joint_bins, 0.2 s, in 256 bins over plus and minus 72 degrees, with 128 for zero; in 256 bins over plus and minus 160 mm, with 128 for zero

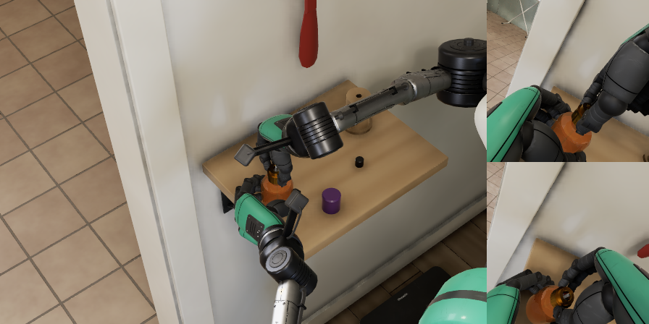R joints 77 19 -71 104 31 -115 96, 503 -41 88, 5 -1 -100, 85 -52 5, 22, tips 15 23 124, 23 61 125, 7 60 125, -10 43 56, -22 42 50. L joints 49 47 -70 115 -2 -28 135, 504 -40 39, 19 -89 -40, -98 -20 -2, 44, tips 15 -14 124, 22 -72 125, 4 -74 126, -12 -74 122, -27 -88 109. Torso joints 229. Camera -20 659 1083, 43 -51 -74, -80 -59 -6

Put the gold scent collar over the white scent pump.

128 128 128 129 128 129 127 18 127 121 131 129 131 129 128 131 130 128 128 128 128 128 128 128 128 128 128 128 128 128 79 128 128 128 128 128 128 128 128 128 128 128 128 128 128 128 128
